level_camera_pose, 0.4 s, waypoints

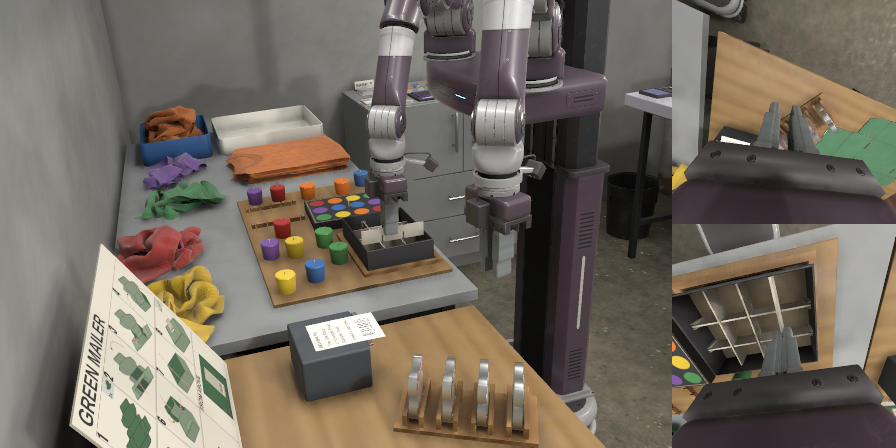R 67 555 1218, -2 100 0, 26 0 -97, 1. L 208 476 879, 1 100 -1, 45 -1 -89, 16. Base. Camera 634, -3 40 91, 100 8 0
R517639554498600500526500403001 L552619470501600499545499411016 B500500500

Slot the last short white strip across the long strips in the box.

R517643554500600500526500403000
